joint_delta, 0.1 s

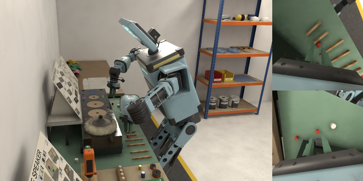R joints 102 93 -103 136 70 -64 16, 316 -383 78, 11 8 -99, -50 87 1, 27. L joints 99 44 -107 138 62 -80 135, 293 158 49, 0 -1 -100, -60 80 -1, 24. Torso joints 424. Base. Camera 592 1536 835, -23 -91 -34, -97 23 3

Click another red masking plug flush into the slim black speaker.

L496499492495489507500500 B500500500
